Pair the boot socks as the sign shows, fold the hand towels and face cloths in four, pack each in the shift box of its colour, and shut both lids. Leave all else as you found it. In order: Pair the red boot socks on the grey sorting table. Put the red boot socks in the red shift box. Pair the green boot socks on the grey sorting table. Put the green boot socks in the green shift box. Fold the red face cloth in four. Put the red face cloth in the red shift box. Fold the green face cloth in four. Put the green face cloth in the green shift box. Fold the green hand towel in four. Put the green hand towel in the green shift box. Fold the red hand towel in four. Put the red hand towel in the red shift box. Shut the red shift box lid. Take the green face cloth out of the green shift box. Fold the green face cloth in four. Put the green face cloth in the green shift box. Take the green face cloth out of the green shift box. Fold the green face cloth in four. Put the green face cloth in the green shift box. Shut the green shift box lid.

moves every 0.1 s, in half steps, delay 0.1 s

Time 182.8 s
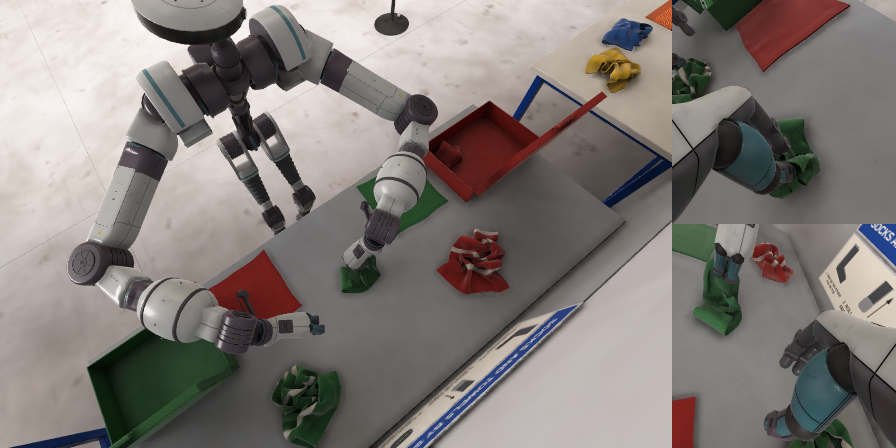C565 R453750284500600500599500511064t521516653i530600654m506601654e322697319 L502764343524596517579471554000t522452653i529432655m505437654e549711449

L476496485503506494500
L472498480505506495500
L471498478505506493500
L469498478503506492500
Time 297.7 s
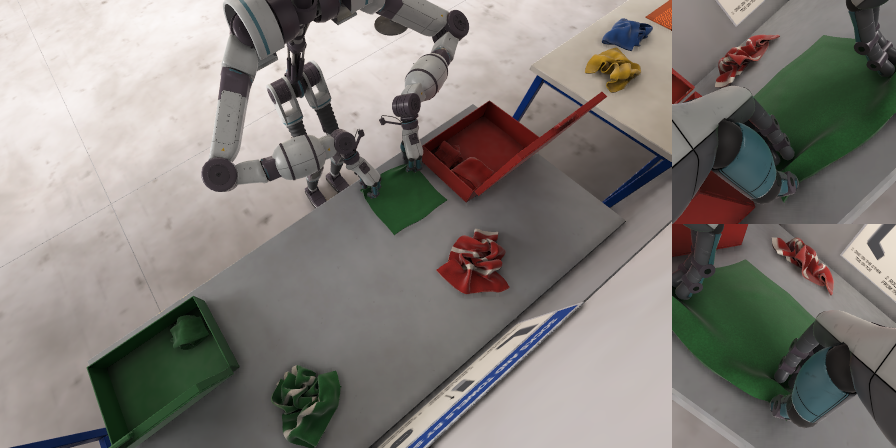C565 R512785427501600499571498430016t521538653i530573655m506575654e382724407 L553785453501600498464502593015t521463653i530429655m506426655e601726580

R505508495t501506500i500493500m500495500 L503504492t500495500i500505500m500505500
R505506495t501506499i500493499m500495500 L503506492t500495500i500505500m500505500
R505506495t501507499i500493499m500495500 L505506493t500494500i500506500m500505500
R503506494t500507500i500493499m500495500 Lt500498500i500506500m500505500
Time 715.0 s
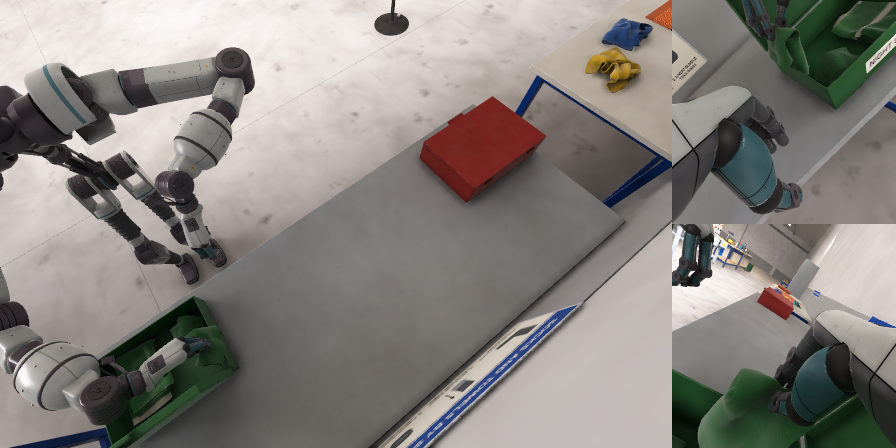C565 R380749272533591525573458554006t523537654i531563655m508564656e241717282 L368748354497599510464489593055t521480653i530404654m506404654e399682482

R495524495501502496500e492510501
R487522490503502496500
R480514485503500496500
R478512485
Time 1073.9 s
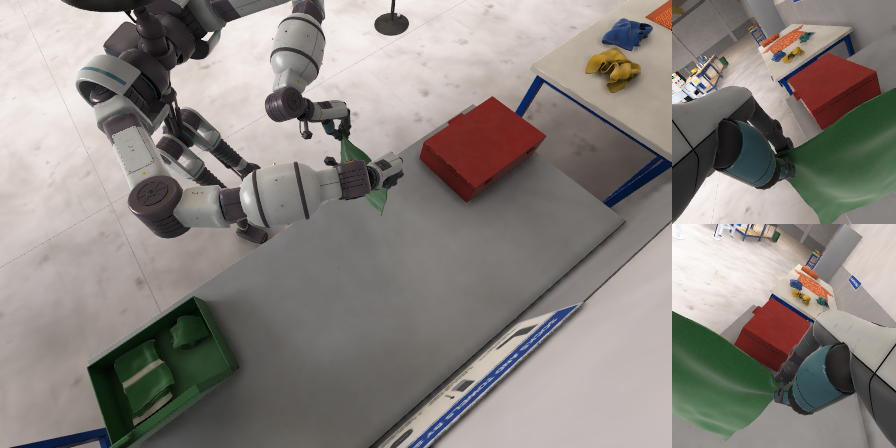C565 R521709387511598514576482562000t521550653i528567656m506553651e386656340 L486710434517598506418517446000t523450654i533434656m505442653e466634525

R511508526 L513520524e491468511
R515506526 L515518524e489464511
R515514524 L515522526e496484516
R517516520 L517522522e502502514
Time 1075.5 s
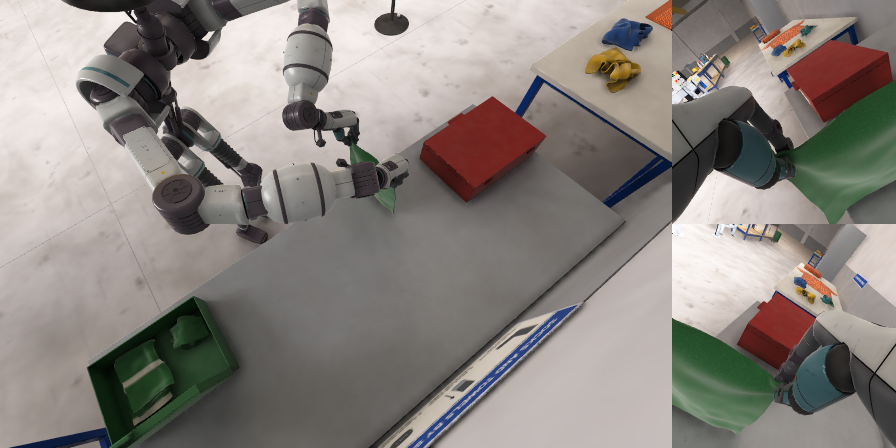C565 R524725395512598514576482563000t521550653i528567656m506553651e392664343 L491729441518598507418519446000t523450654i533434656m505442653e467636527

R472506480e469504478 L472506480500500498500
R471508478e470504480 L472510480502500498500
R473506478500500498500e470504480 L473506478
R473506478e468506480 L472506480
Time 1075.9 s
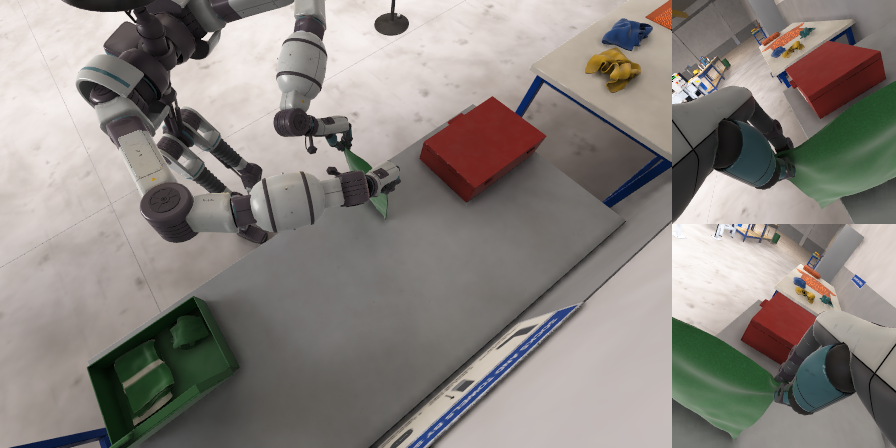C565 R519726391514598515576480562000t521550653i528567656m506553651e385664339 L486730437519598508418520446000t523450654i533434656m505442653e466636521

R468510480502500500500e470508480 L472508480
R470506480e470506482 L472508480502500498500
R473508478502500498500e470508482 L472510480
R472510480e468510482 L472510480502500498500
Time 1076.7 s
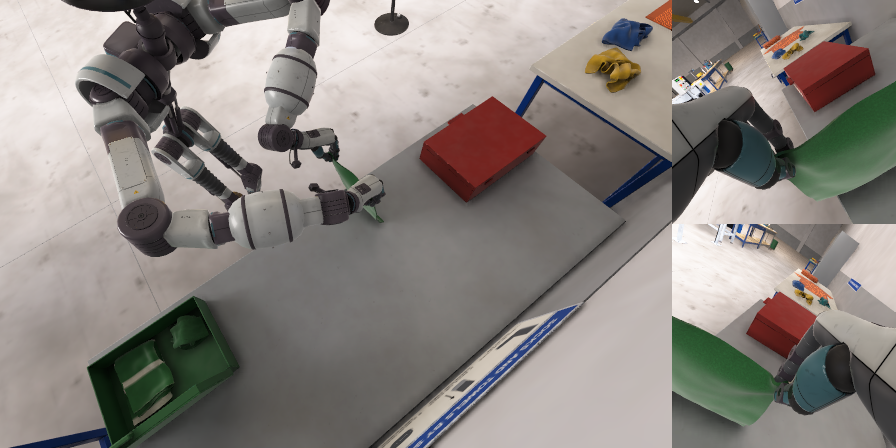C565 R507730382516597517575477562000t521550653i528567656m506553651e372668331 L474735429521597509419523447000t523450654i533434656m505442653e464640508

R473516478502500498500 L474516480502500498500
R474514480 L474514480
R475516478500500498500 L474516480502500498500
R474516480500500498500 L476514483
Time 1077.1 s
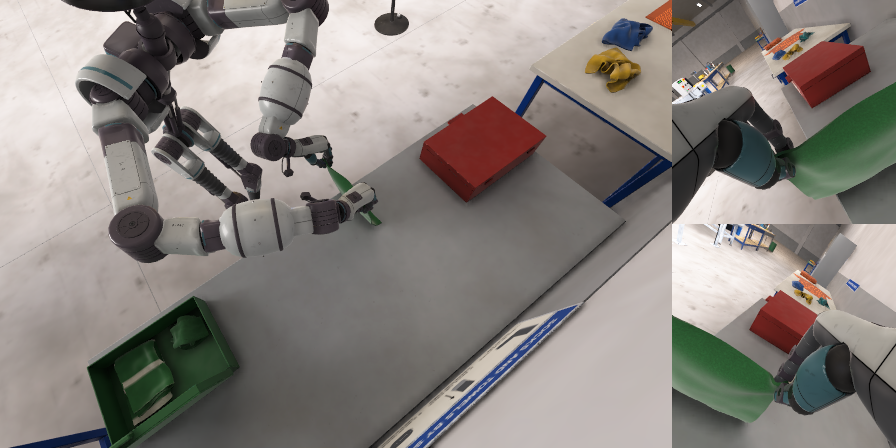C565 R502733377517597518575475562000t521550653i528567656m506553651e365671328 L469738425523597511419525447000t523450654i533434656m505442653e463643502

R472518482502500498500 L474518482
R474518482 L476518483500500498500
R474520480e475506491 L476518483
R476520481502500498500e475504491 L476518483502500498500e488510466
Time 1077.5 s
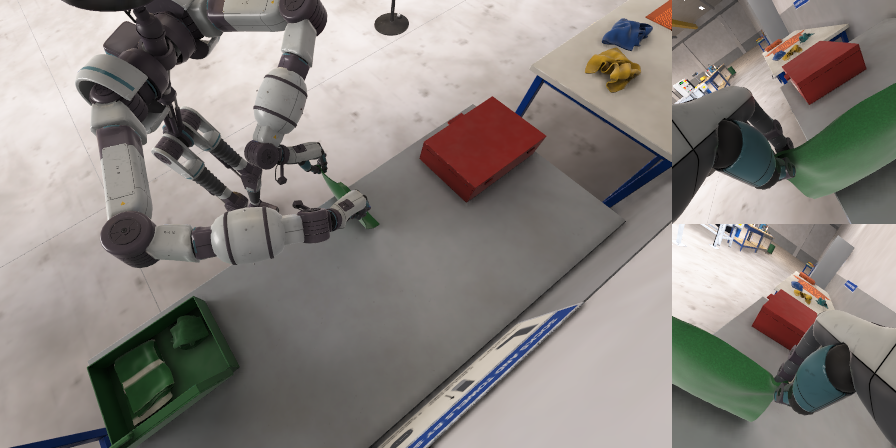C565 R496737373518597519575474561000t521550653i528567656m506553651e359673326 L463742421524597511419526447000t523450654i533434656m505442653e462646496

R476518483e475508493 L476518483e490514466
R474520482 L476518481500500498500e495534475
R474520482 L476520483500500498500e502556484
R476520481500500498500 L476520485e504564488
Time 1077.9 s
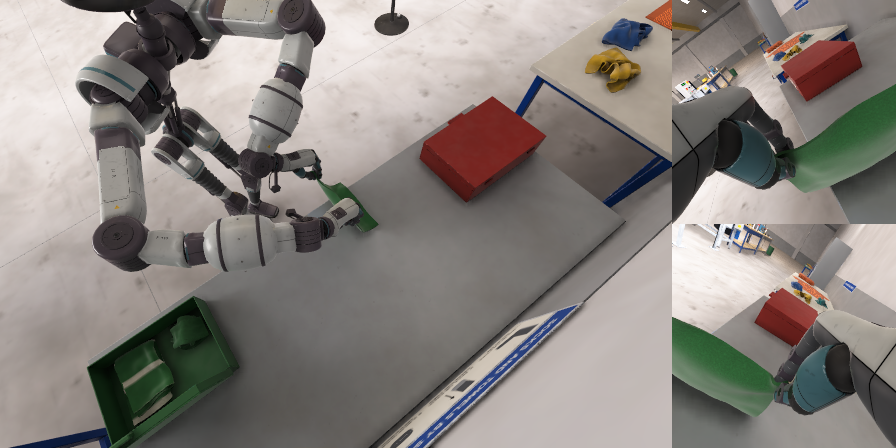C565 R491741370519596520575473561000t521550653i528567656m506553651e354675324 L458746417525596512419527447000t523450654i533434656m505442653e461653490

R476520481 L478520483500500498500e498552484
R476520483502498498500 L478520483e491530475
R474518482 L476520483500500498500e488516472
R474520482 L474520482500500498500e486512470
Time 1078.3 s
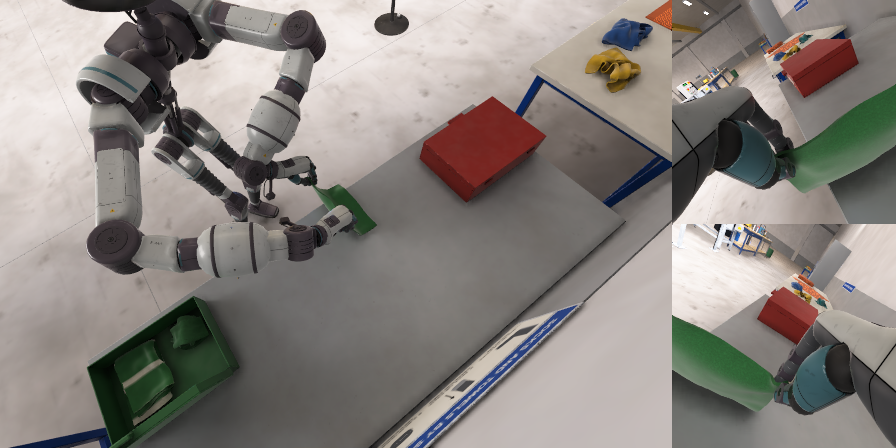C565 R485746366520596521574471561000t521550653i528567656m506553651e348678323 L454750414526596513420528447000t523450654i533434656m505442653e459661486

R476518483502500498500 L476518483502500498500e484510468
R476524483 L478520485e484512470
R476522481 L478520483500500498500e484510472
R478518481500500498500 L476520483e482510469
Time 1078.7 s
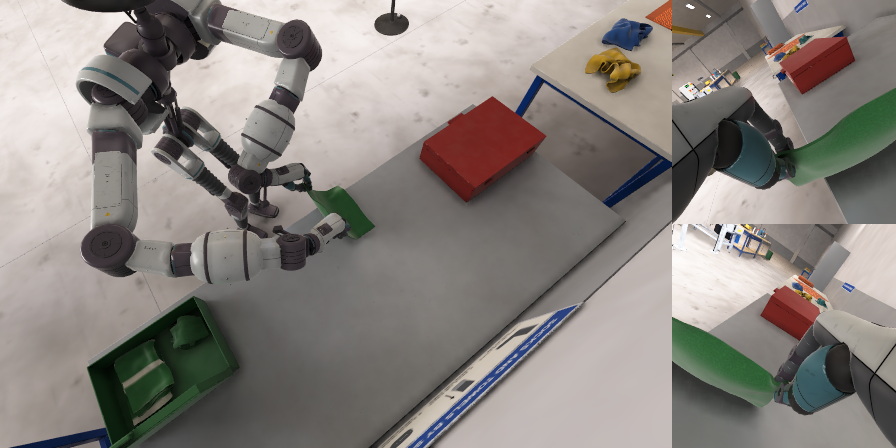C565 R481750362521595522574470561000t521550653i528567656m506553651e343680322 L449754410527595514420530448000t523450654i533434656m505442653e456663480

R474524482 L474522482e484514470
R476520483 L476518483500500498500e484512472
R476520483502500498500 L478518483e482512471
R476520483 L478520483502500498500e481512473
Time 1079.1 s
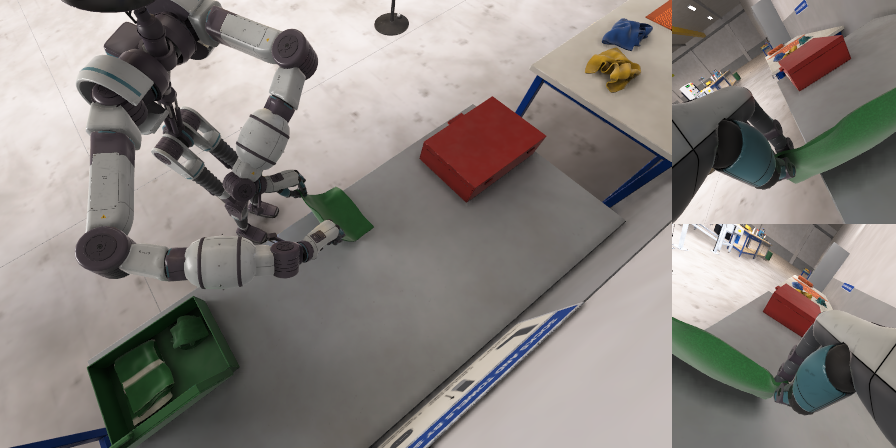C565 R475754358522595522573469560000t521550653i528567656m506553651e338682321 L444758406528595514421531448000t523450654i533434656m505442653e452666473

R474522482 L476522485e482516471
R476520483 L476520483e481514473
R476520481500500498500 L476518483500500498500e479512473
R476520481 L478518483e479512473
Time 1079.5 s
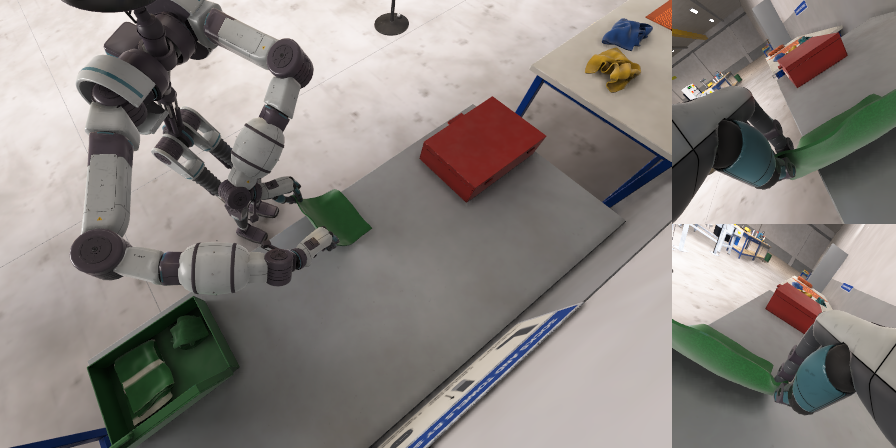C565 R470759354523595523573468560000t521550653i528567656m506553651e333683320 L439763402529595515421532448000t523450654i533434656m505442653e448669467

R474524482502500498500 L476522483e479516473
R476522483 L476522483500500498500e479516475
R478520483 L478518483e479514475
R480520485 L479518487e481512477
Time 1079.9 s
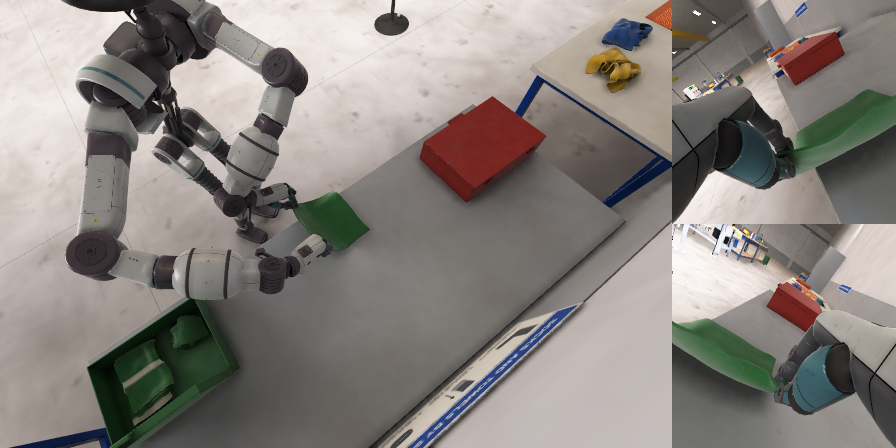C565 R465763351524594524573467560000t521550653i528567656m506553651e329685320 L434767399530594515421534448000t523450654i533434656m505442653e444672462

R481518487502500500500 L481516487
R487510490 L487510490500500498500
R489510492 L491508495
L494504497
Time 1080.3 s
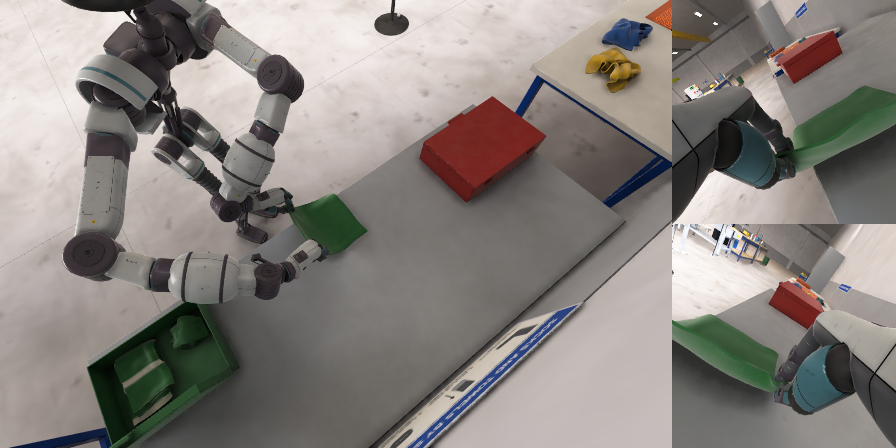C565 R462767348524594524573466560000t521550653i528567656m506553651e327686320 L431770397531594515422534448000t523450654i533434656m505442653e441674459

hold
hold
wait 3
R500500502 L500500500502500500500
hold
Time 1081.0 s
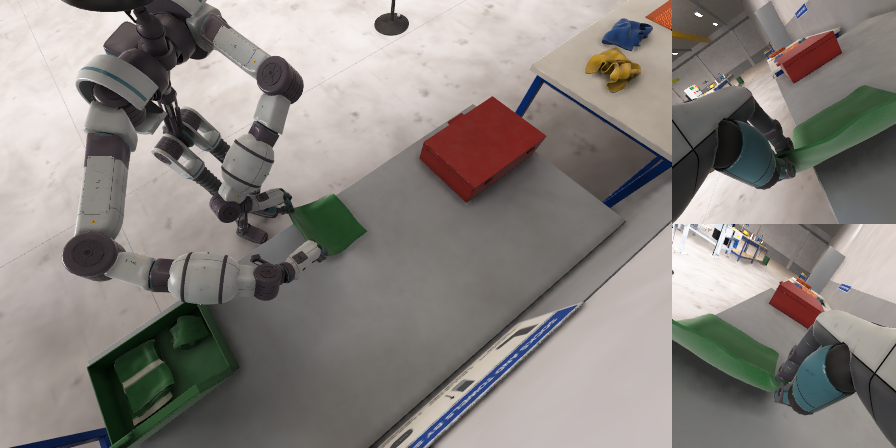C565 R462767348524594524573466560000t521550653i528567656m506553651e327686320 L430770397531594516422534448000t523450654i533434656m505442653e441674459

hold
hold
R500500500500500498500
hold
R500498498500500500500 L500500498
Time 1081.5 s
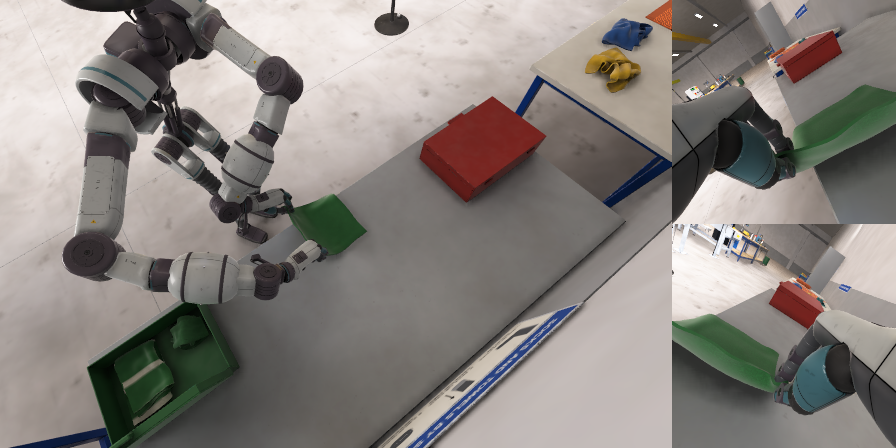C565 R462767349524594524573466560000t521550653i528567656m506553651e326686320 L430770397531594516421535449000t523450654i533434656m505442653e441674458

R501494496 L501496496498500502500
R501492494498500502500 L499492494
R499488490 L501488490498500502500
R499484490497500504500 L500486488497500504500
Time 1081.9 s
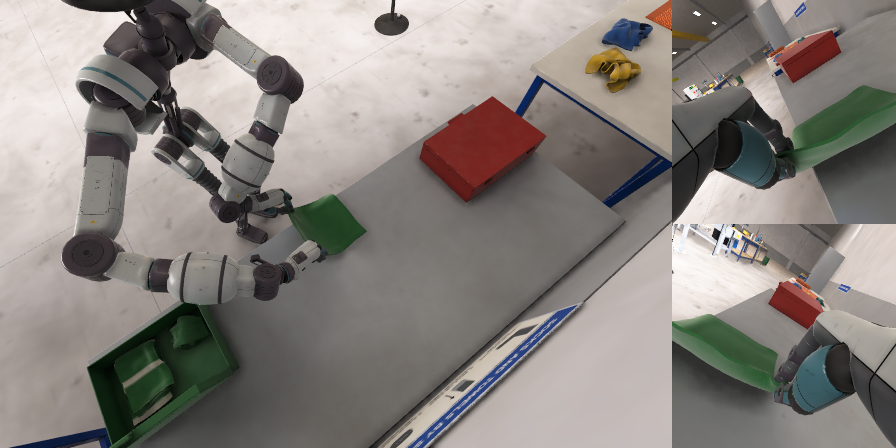C565 R462765348524594523573467560000t521550653i528567656m506553651e326685320 L430769396530594515421533448000t523450654i533434656m505442653e441674459

R500484488497500504500 L500484488
R502484488497500504500 L500484488497500504500
R500484486 L500484486497500504500
R500484488498500502500 L500484488497500504500
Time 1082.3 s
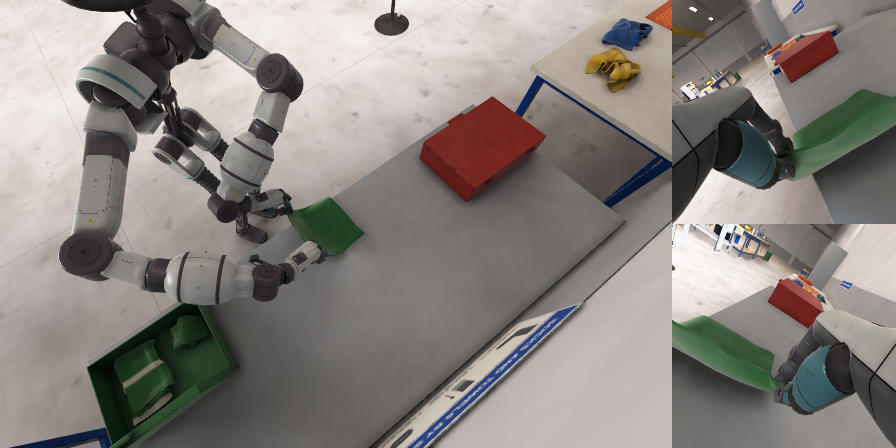C565 R462762345522595522574470560000t521550653i528567656m506553651e326684320 L430765393527595514420530448000t523450654i533434656m505442653e441672459

R499486490497500504500 L500486488e503502504
R501488492 L501488490498500502500
R501490494 L501492494
R501494496 L501494496
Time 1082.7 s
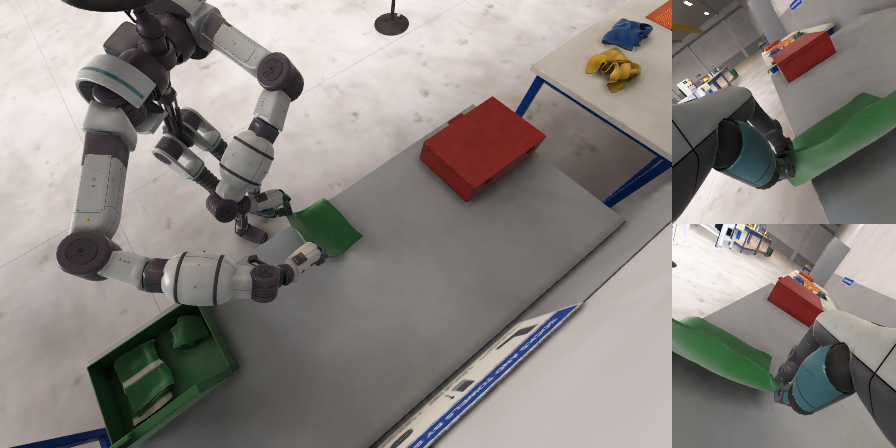C565 R462759343520596521574471561000t521550653i528567656m506553651e326682320 L430763390525596512420528447000t523450654i533434656m505442653e442672460

hold
hold
hold
hold
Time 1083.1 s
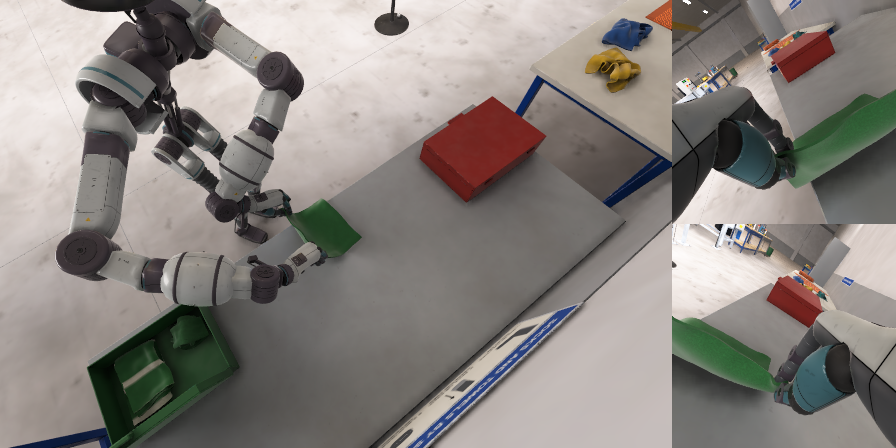C565 R462758342520596521574471561000t521550653i528567656m506553651e326682320 L430762390525596512420528447000t523450654i533434656m505442653e442672459

hold
hold
R504506503497498504500 L500506500497498504500
R507512505495498505500 L502514502497498508500e512524516
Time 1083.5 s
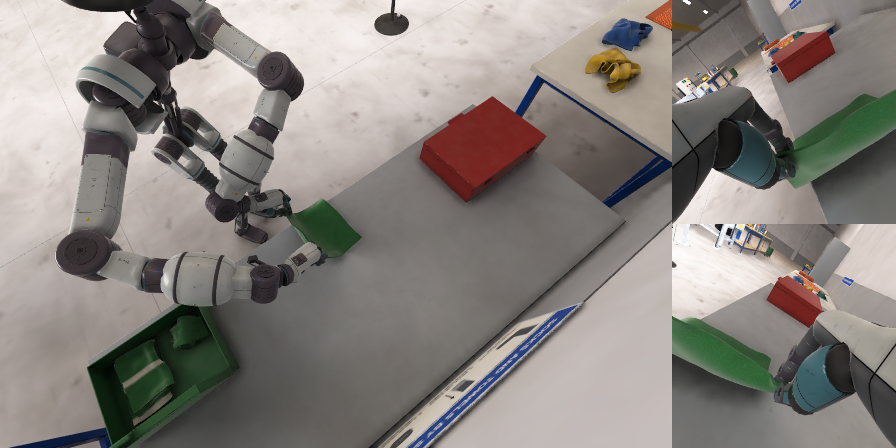C565 R462759342519596520574473561000t521550653i528567656m506553651e327682320 L430763390525596511420527447000t523450654i533434656m505442653e442672460

R513518510493498509500 L505522505495498509500e519534523
R517520512491498511500 L507526507492498511500e522536529
R520520517488498513500 L507522507492498513500e524534533
R520516517488498513500 L511518509492498513500e525532538
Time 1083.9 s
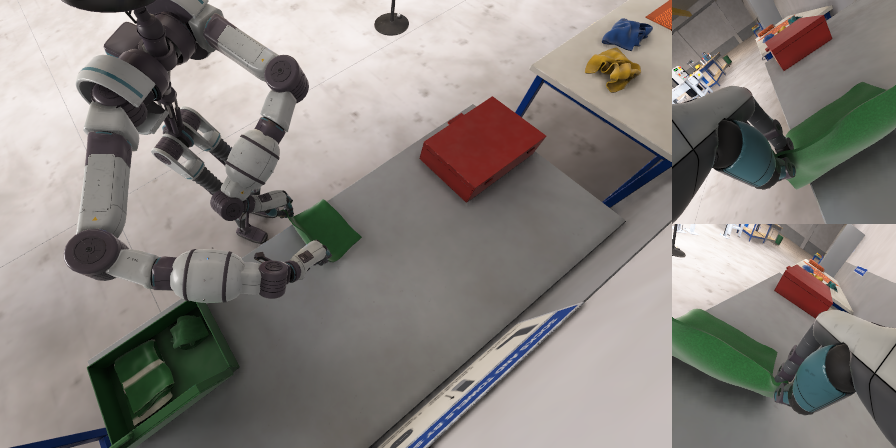C565 R465763344512598514575482564000t521550653i528567656m506553651e334682320 L431767391516598508419518445000t523450654i533434656m505442653e446679466

R521514521488498513500 L511516509490498515500e527534542
R521512521488498515500 L513512512488498515500e528534546
R525506522488496515500 L514506514488498515500e528532550
R525508522488496513500 L514508516490498515500e526534550
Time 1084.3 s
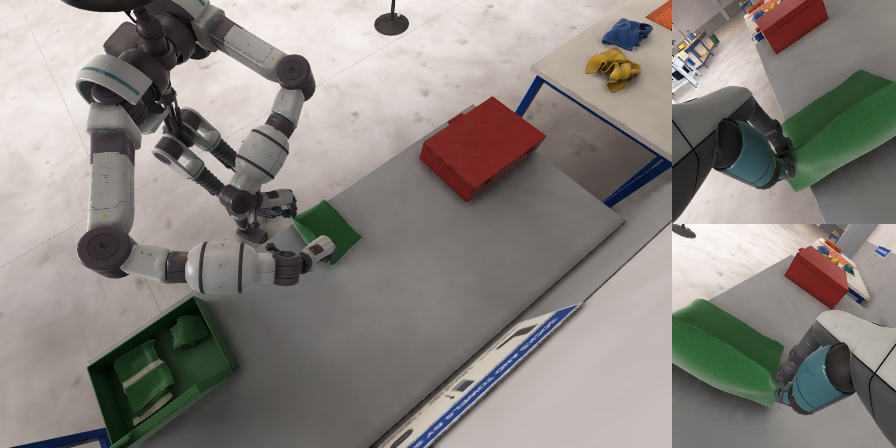C565 R469766348501600506575495566000t521550653i528567656m506553651e344680322 L433770393506600500418505442000t523449654i533434656m505442653e452687475

R525506522488498513500 L516506514490496513500e524534550
R523508523488498513500e551484511 L516506514490496513500e522532547
R525506522491498511500e551484513 L518506516492498513500e522514545
R525506522491498511500 L518506516492498511500e521496541
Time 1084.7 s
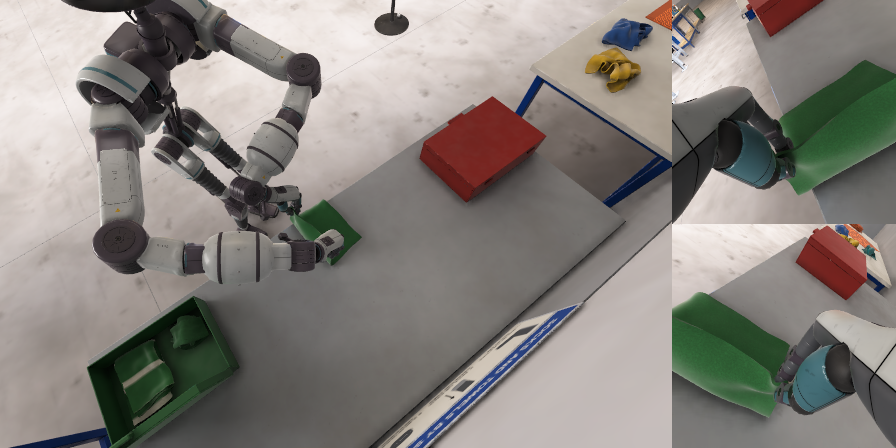C565 R474768353493600498574507567000t521550653i528567656m506553651e354677324 L436771396496600494420493441000t523449654i533434656m505442653e457692485

R523508521491498511500 L516504516491498511500e519494539
R523508521491498509500 L518506516492498511500
R521510521491498509500 L520506519493500509500
R523510521491498509500 L520506519493500509500
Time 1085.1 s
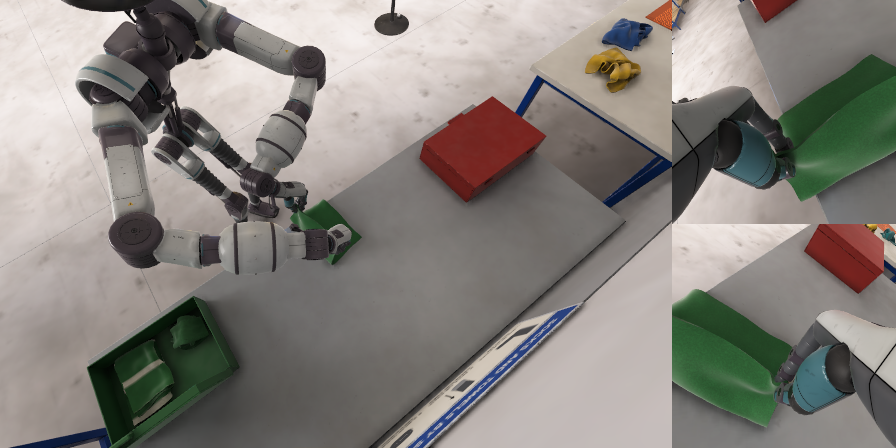C565 R478769357485599491572517567000t521550653i528567656m506553651e364676328 L440773399489599488421484441000t523449654i533434656m505442653e461692494

R525508522493500507500 L520506519493498509500
R523508521493500507500 L520508519493498509500
R521510521493498507500 L520508519493498509500
R521512521493498507500 L520508519495500509500
